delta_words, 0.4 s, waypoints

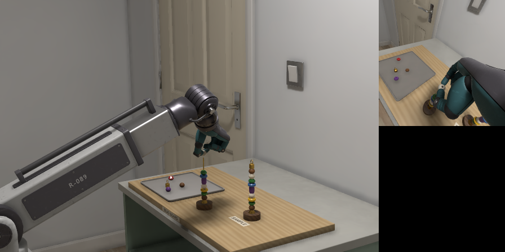R 29 437 1568, -27 94 21, 63 0 78, 0, tips 17 34 105, 19 59 104, 7 33 77, -8 29 70, -17 31 62. Base. Camera 615, -1 22 98, 100 3 0

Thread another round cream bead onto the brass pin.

R left 1 down 7 away 1 tipaway 0 open 1t500502498i501496498m500500500r500500500l501500500 B500500500
